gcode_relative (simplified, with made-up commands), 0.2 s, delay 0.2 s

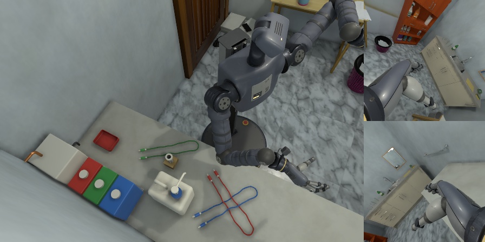R 569 -90 1115, 35 90 -26, 93 -37 -5, 96, tips 15 -12 123, 21 106 124, 4 106 125, -13 107 122, -28 104 102. L 413 410 1299, 94 -1 -33, 10 -95 30, 96, tips 15 12 123, 21 -106 124, 4 -106 125, -13 -107 122, -28 -104 102. Base. Camera 577 -623 2147, -46 18 -87, 54 83 -11

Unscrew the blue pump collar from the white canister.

M100 (base) 18.4 0.0 0.3
